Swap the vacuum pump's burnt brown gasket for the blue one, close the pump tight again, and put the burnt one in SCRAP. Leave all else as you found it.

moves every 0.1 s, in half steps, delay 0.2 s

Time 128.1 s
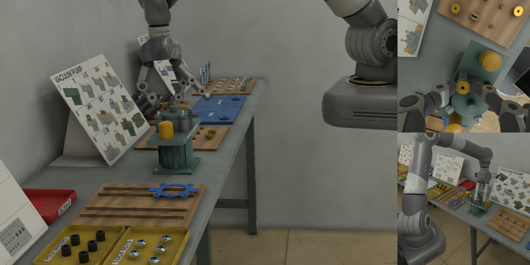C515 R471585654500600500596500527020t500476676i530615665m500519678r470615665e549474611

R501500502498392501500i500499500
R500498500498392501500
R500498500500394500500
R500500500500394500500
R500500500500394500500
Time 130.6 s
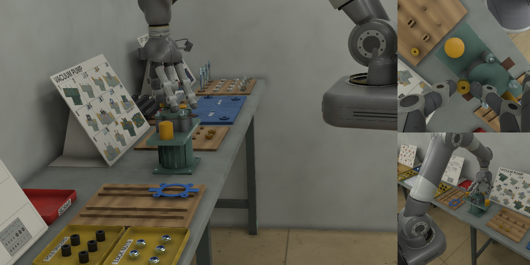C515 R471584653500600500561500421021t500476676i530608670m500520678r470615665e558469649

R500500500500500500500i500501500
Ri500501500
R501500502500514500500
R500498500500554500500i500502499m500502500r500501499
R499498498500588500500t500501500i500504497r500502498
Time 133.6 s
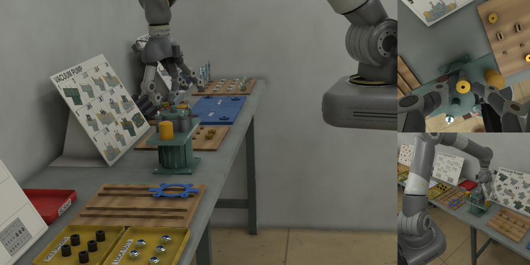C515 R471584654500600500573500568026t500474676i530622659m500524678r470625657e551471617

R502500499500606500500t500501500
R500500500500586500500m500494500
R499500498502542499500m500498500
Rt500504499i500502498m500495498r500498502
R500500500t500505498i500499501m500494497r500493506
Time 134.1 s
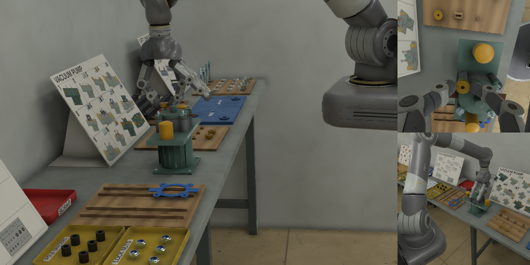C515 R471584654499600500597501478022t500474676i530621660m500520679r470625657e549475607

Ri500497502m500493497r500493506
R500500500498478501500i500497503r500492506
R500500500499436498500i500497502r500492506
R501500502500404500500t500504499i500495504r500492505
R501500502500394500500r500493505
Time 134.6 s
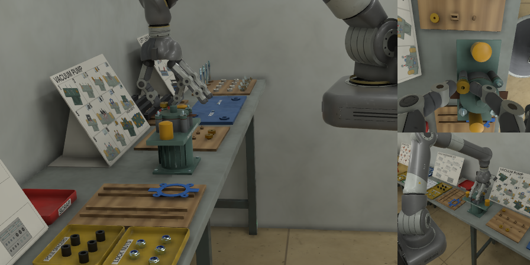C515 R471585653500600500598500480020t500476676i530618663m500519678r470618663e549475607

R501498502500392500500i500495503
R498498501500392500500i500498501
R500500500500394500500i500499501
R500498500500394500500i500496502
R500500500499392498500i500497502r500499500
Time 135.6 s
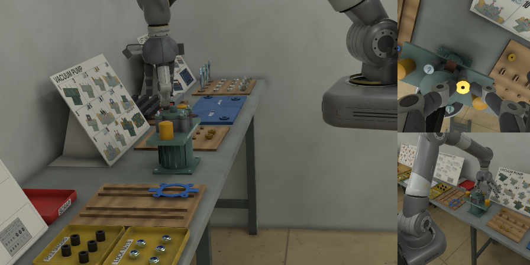C515 R470584654500600500473500596020t500476676i530610668m500519678r470608669e553469627

R499498498500394500500
R500498500500396500500
R500500500500398500500
R502500499500398500500
R502498499499398498500e502500517
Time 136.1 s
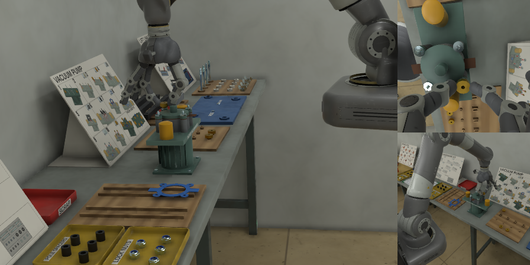C515 R470584654500600500404500526020t500476676i530608669m500519678r470608669e555468634

R502500499499400498500
R502500499500400500500
R502498499500398500500
R502500499500398500500
R502500499500398500500
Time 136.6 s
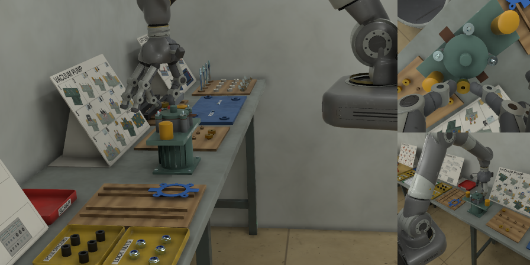C515 R470584653500600500425500434020t500476676i530608669m500520678r470608669e556468640

R502498499500398500500
R503500501500398500500
R501500502500398500500t500503499m500494498
R501498502500398500500t500501500m500498500
R501500502500400500500t500499500m500501500
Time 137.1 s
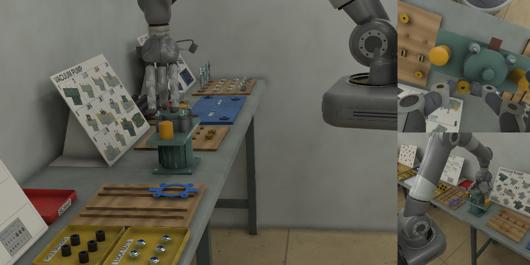C515 R470584653500600500515500401020t500476676i530608669m500519678r470608669e557468646

R501500502500430500500t500498500m500502500
R500500500500472500500t500498500
hold
hold
R500498500500546500500t500501500
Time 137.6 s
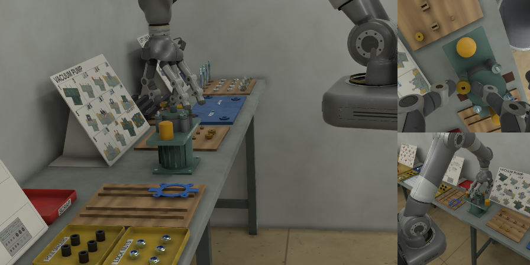C515 R471584654500600500577500436024t500474676i530608669m500522679r470608669e558469651

R500498500500590500500
R499498498500602500500
R499496498500602500500
R500496500500602500500
R500498500500602500500
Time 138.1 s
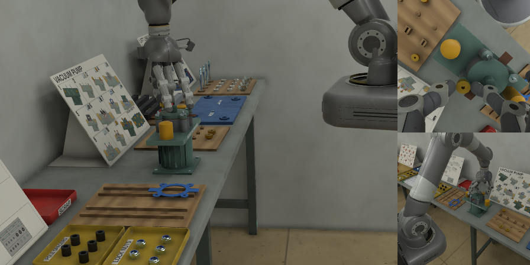C515 R470584653500600500532500405024t500474676i530608669m500522678r470608669e557468648

R498498501500600500500i500505497m500502500r500505497e495498471
R498498501500600500500i500509494r500509494
R500498500500602500500
R501500502500602500500
R501500502500600500500i500504497r500504497
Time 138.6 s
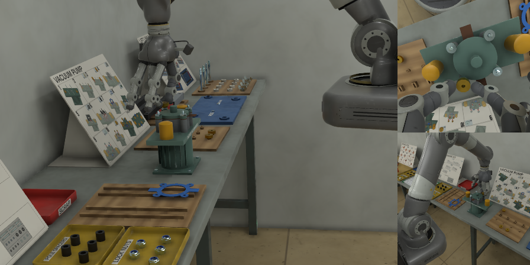C515 R470583653500600500438500421025t500475676i530612666m500523678r470612667e556468641

R500500500500600500500i500505496r500506496
R500500500500602500500i500506496r500506495
R500500500500602500500
R501500502500602500500i500503498r500501499
R503500501500602500500i500501499r500505496
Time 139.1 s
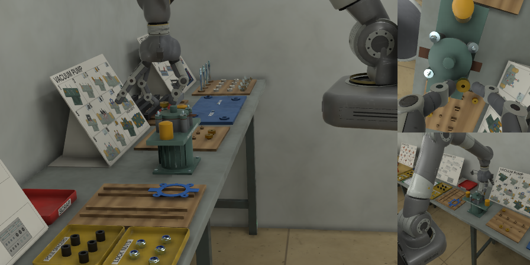C515 R470583654500600500400500509026t500475676i530621660m500524678r470622659e555468635

R502500499500602500500t500499500r500505496
R500500500500604500500i500501499r500504496
R500500500500606500500i500503497
R500502500500606500500i500504496r500502498
R502502499500606500500r500503497
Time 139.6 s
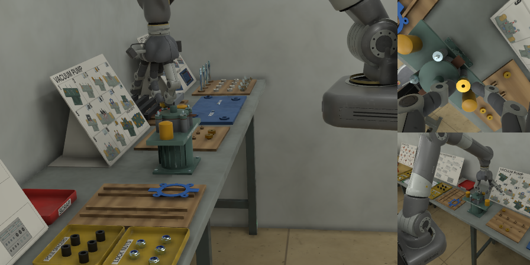C515 R470583654500600500455500589026t500474676i530621660m500524678r470623658e554468628

R502502499500606500500i500504496r500503497e493508463
R502502499502606499500t500501500r500505496
R500502500502606499500r500503497
R500502500501606502500r500504496
R500502500501606502500r500501499
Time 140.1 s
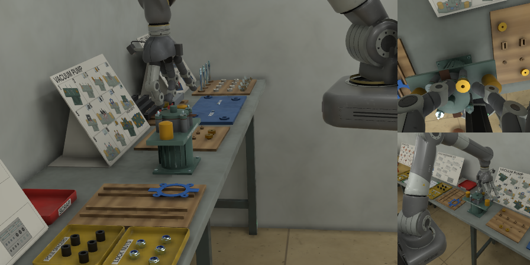C515 R471584654500600500554500584027t500474676i530622660m500524678r470621660e552470619

R500500500500606500500t500506500i500503497m500494500
R500502500500606500500t500501500
R500500500500592500500m500494500
R502500499502552499500t500503499m500497499
Rt500506498i500501499m500495497r500495504
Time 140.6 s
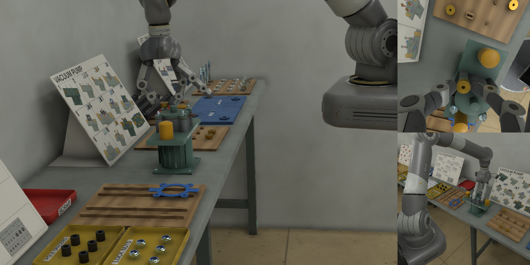C515 R470584653500600500600500496022t500476676i530621660m500521679r470625657e549474610

Ri500498501r500493506
Rt500506498i500497502m500494498r500493506
R501500502500486500500i500498502r500492506
R501500502500444500500r500493505
R501498502499408498500t500505499i500502498r500494504
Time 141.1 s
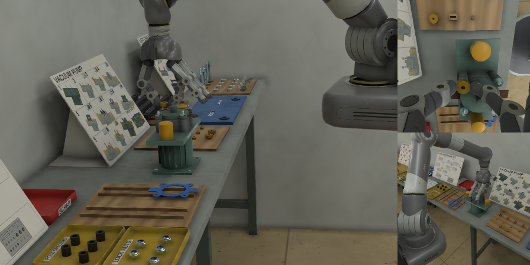C515 R471584653500600500596500473020t500476676i530615665m500520678r470619662e548476607

R501498502499394498500r500494504
R501500502498392501500
R502500499498392501500
R500500500500394500500
R500500500500394500500
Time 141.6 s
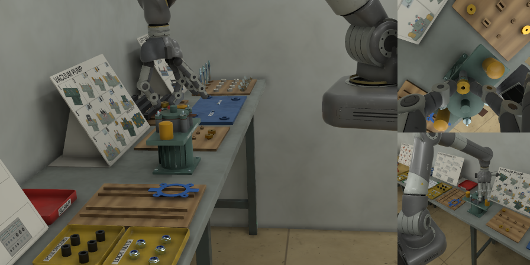C515 R470584654500600500585500552020t500476676i530610669m500520678r470609668e551472616

R501500502500392500500
R501500502500392500500
R501500502500394500500
R501500502500394500500
R500500500499394498500
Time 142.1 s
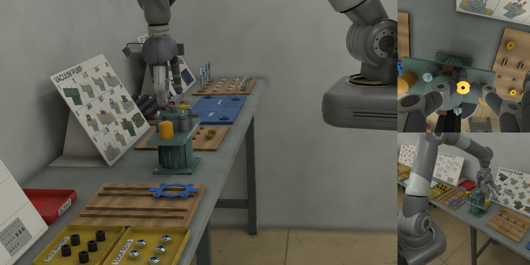C515 R470584654500600500497500600020t500476676i530610669m500520678r470608669e553469625

R500500500499396498500
R500500500500398500500
R500500500500398500500
R500500500500400500500
R500500500500398500500
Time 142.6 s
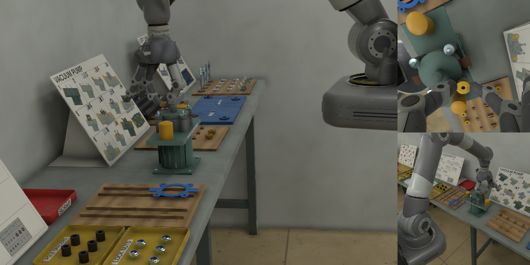C515 R470584653500600500413500550020t500477676i530610669m500520678r470608669e555468632

R501500502500398500500
R500500500499400498500
R500500500499398498500
R500500500500398500500
R500500500500398500500
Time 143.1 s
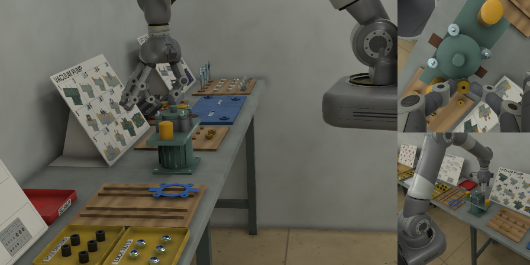C515 R470584653500600500411500455020t500477676i530610669m500520678r470608669e556468639

R500500500500398500500e503500516
R500500500500398500500
R502500499500400500500
R500500500500400500500
R500500500500398500500t500502499i500503498m500497499
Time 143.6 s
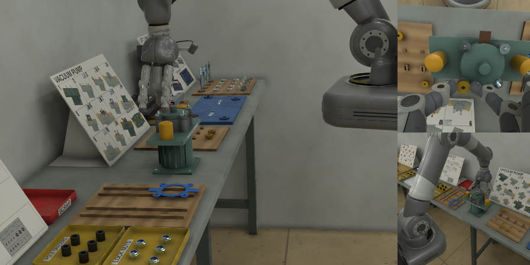C515 R470584653500600500490500401020t500477676i530610669m500520678r470608669e557468645

R502500499500398500500t500499500i500501500m500499500
R502500499500418500500t500498500m500502500
R500500500500460500500t500497500m500503500
Ri500499501m500503500
Ri500500501
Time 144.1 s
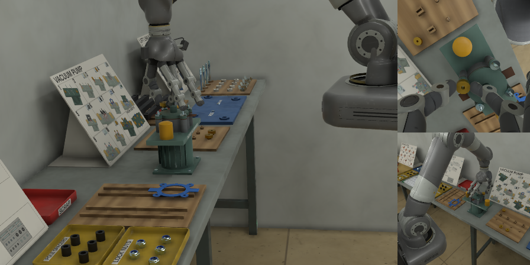C515 R471584653500600500573500432022t500475676i530610669m500521679r470608669e558469651

Rt500500499i500506495r500507495
R500498500499520498500i500508494r500511492
R500498500499562498500t500501500i500511491r500513491
R500498500500592500500i500509493r500510493
R500498500501602502500r500506495
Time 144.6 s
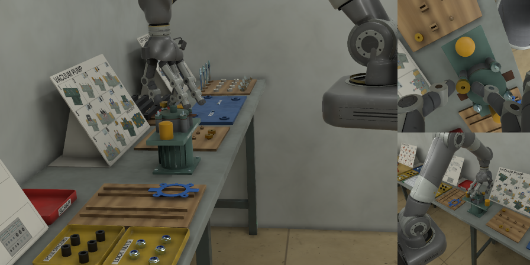C515 R471584653500600500572500431026t500474676i530611668m500523679r470614666e558469651

R500498500500602500500i500505496
R500498500500602500500i500505496r500502498
R498498501500602500500i500505496
R500498500500602500500i500505495r500504496
R500498500500600500500i500504496
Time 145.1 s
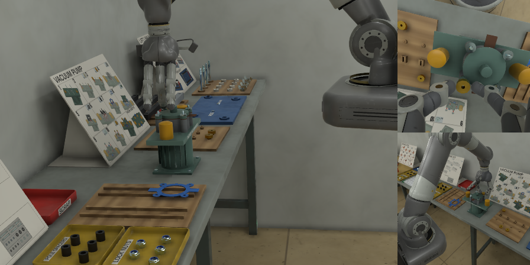C515 R470584653500600500485500401026t500474676i530619662m500523679r470621660e557468645

R500498500500600500500i500504496
R498498501500602500500i500503497r500504496
R499500503500602500500e493500472
R501500502500602500500
R502500499500600500500i500503497
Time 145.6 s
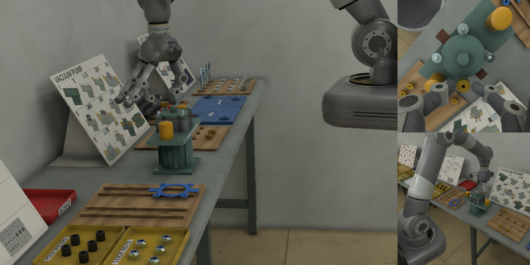C515 R470583653500600500409500458026t500474676i530620661m500523679r470622660e556467639

R501500502500602500500i500503497r500505496
R501500502500602500500i500503497
R500500500500600500500i500503497r500503497
R502500499500602500500
R502500499500606500500r500499500
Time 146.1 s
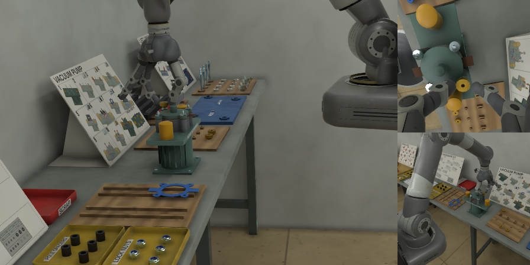C515 R470583654500600500416500554026t500474676i530617663m500523679r470624657e555468632

R500500500500606500500
R501502502500606500500i500506495
R501502502500606500500r500501500
R502502499500606500500r500500501
R502502499500608500500i500505496r500500501
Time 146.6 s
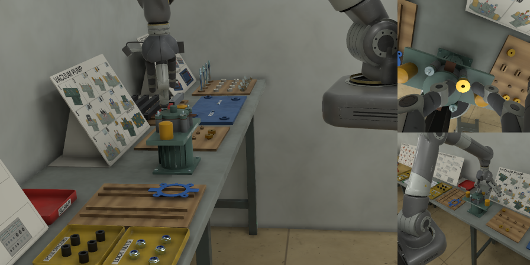C515 R470583654500600500502500600026t500474676i530616664m500523679r470624657e553469625

R500502500502606499500i500505496
R500502500502606499500i500505496e491514458
R499502498500606500500t500502499i500504496m500498499
R499502498501606502500t500501500m500494500
R501502502502606499500m500494500
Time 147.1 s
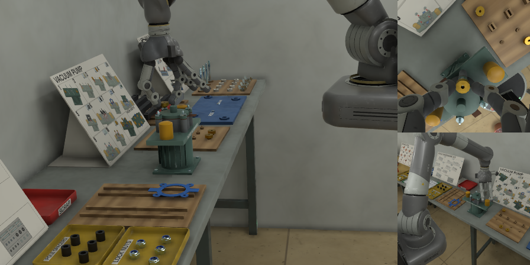C515 R471584654500600500588500548026t500474676i530622660m500523679r470624658e551472616

R502500499500576500500m500495500
R499500498500532500500t500503499m500497499r500501499
Rt500505498i500494505m500495497r500498502
Ri500493506r500496504
Rt500505499i500492506m500494498r500495504
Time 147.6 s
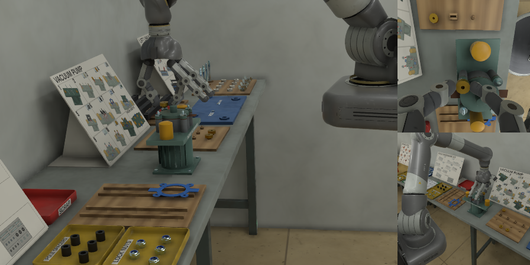C515 R471584653500600500596500473022t500474676i530624657m500520679r470623658e549475608

R501498502500470500500i500492506r500495504
R501498502500426500500i500492505r500496503
R501498502500400500500i500494504r500495503
R500498500500394500500i500495504r500496503
R500498500500394500500r500495503
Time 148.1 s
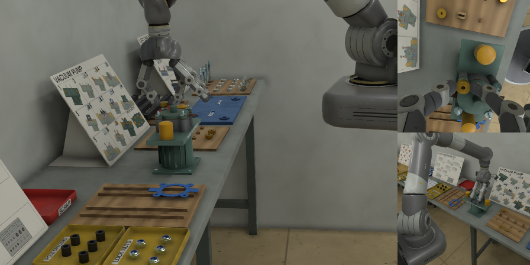C515 R471584654500600500600500500020t500476676i530613665m500520678r470617664e549474611

R500500500500394500500r500495503
R500500500498392501500
R501498502498394501500
R501498502500394500500
R500500500500392500500
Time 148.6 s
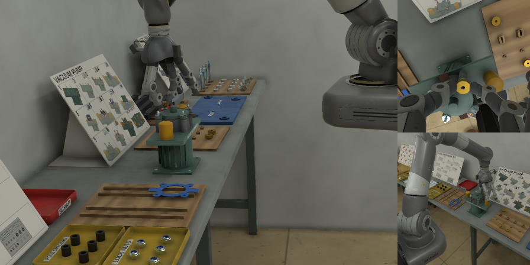C515 R470584654500600500550500587020t500476676i530609669m500519678r470609669e552470621

R500500500500394500500
R500498500500394500500
R500498500500394500500
R500500500500396500500
R500500500499398498500
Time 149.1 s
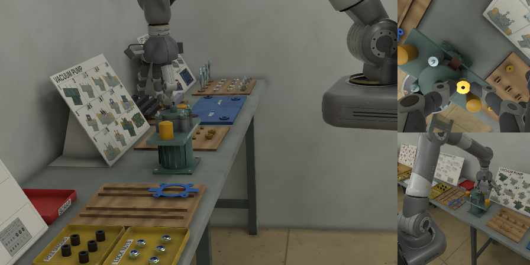C515 R470584654500600500450500587020t500476676i530608669m500520678r470608669e554468629

R500498500499400498500
R500500500500400500500
R502500499500398500500
R502498499500398500500
R500500500500398500500
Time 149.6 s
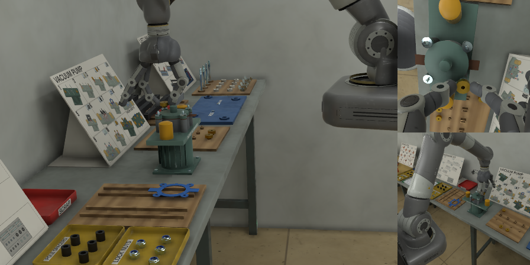C515 R470584653500600500400500505020t500476676i530608669m500520678r470608669e555468636

R500500500500398500500
R500500500500400500500
R502498499500400500500
R502498499500398500500e503502514
R500500500500398500500
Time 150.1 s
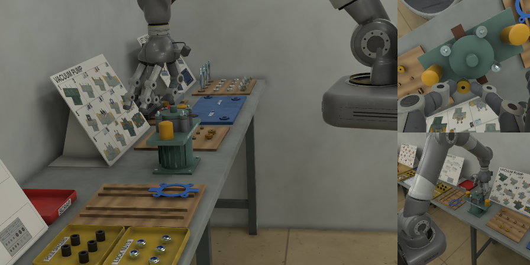C515 R470584653500600500441500419020t500476676i530608669m500520678r470608669e557468643

R500500500500398500500
R503500501500398500500
R503500501500400500500
R500498500500402500500
R500492500500434500500
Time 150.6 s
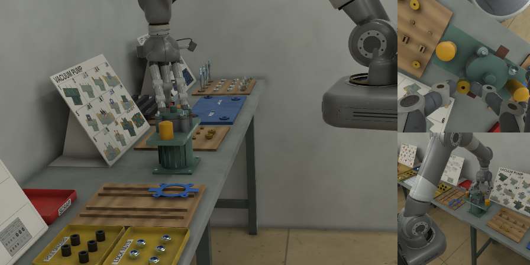C515 R471584653500600500536500407020t500476676i530608669m500520678r470608669e558468648

R500484500500476500500
R500474500
R500466500
R500474500
hold
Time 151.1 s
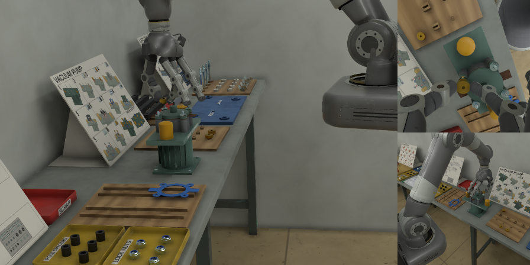C515 R471580653500600500576500436020t500476676i530608669m500520678r470608669e560468651

R500500500
hold
R501500502
R495498522500518500500
R486496549500544500500
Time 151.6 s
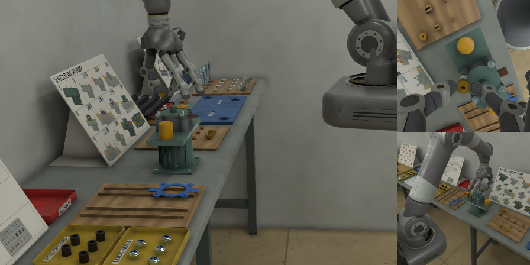C515 R471577653500600500576500435020t500476676i530608669m500520678r470608669e561467650

R479496579500570500500
R474496606500590500500
R472508616500594500500
R476528614500586500500
R480554605500564500500
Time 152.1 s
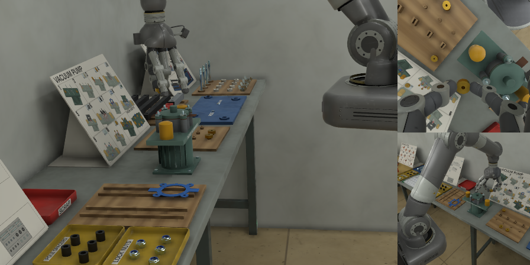C515 R466576670500600500535500406020t500476676i530608669m500520678r470608669e557471654

R486576594501542502500
R492594580503524501500
R496602569503510501500
R497604562501502502500
R497602557
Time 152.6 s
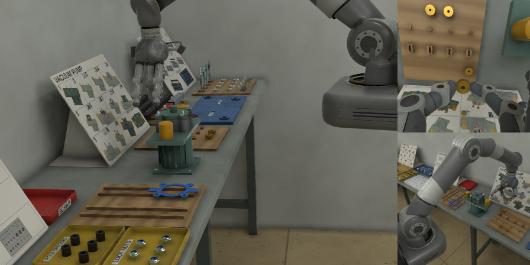C515 R461593698501600500480500402020t500476676i530608669m500520678r470608669e545485665

R499584543
R499562525501500502500
R498544510
R499538503t500503499
R500526500t500501499m500498499
